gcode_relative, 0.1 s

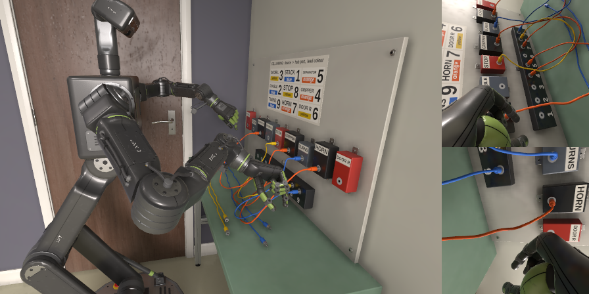R 480 -351 156, 17 -69 -71, 98 15 8, 11, tips 15 28 125, 15 65 125, 7 43 74, -10 40 66, -22 39 60. L 518 231 248, 56 26 -78, -40 91 1, 11, tips 15 -28 124, 15 -65 126, 6 -44 74, -10 -40 66, -21 -39 60. Base. Camera 176 -890 497, 23 93 -29, 97 -24 2

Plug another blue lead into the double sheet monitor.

T1 G91 G1 X1.9 Y3.3 Z-8.5 A0.0 B0.0 C0.6 S11.0
T2 G91 G1 X-3.6 Y9.9 Z-3.0 A0.3 B-0.5 C4.1 S11.4
